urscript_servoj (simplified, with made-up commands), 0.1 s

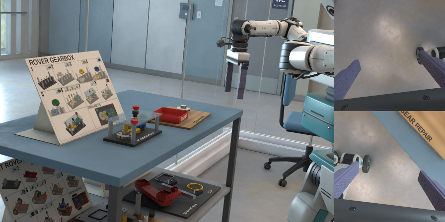R joints 55 108 -48 132 -77 89 -153, 264 -420 992, 0 0 -100, 0 -100 0, 128. L joints 94 -7 82 109 83 96 77, 312 516 995, 0 0 -100, 0 -100 0, 128. Torso joints 367. Base. Camera 988 1371 1351, -24 -94 -23, -97 23 8
right: servoj([0.9585, 1.8913, -0.8375, 2.3013, -1.3393, 1.5555, -2.6646])
right: rq_move(0)
left: servoj([1.6455, -0.1268, 1.4347, 1.9075, 1.4538, 1.6835, 1.3492])
left: rq_move(0)
set_torso([0.367])
set_base([0.000, 0.000, 0.0000])

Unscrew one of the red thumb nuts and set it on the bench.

right: servoj([0.9565, 1.8854, -0.8354, 2.2977, -1.3408, 1.5592, -2.6631])
left: servoj([1.6438, -0.1275, 1.4350, 1.9037, 1.4532, 1.6834, 1.3534])
set_base([0.041, 0.000, 0.0057])
